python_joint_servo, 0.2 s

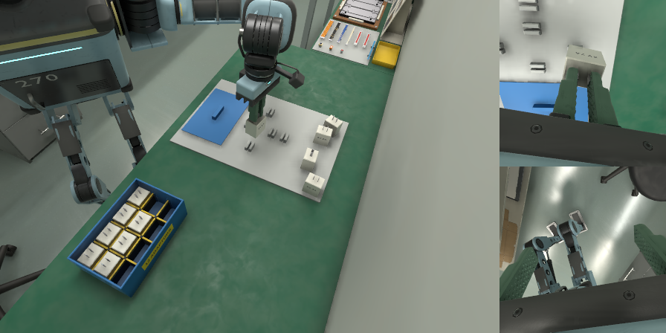R joints 152 75 -76 141 -51 109 -91, 280 -299 257, 0 0 -100, -26 -97 0, 110. L joints 118 77 -68 113 -85 106 64, 439 422 164, 0 0 -100, 48 -88 0, 13. Torso joints 311. Base. Camera 908 152 682, -51 29 -81, 43 90 5
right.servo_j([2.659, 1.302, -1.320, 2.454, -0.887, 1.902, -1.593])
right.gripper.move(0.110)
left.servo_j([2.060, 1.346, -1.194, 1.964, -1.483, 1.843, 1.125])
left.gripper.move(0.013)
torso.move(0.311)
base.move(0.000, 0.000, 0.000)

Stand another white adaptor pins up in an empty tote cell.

right.servo_j([2.659, 1.303, -1.320, 2.454, -0.887, 1.901, -1.593])
left.servo_j([2.053, 1.223, -1.186, 1.996, -1.484, 1.851, 1.313])
left.gripper.move(0.000)
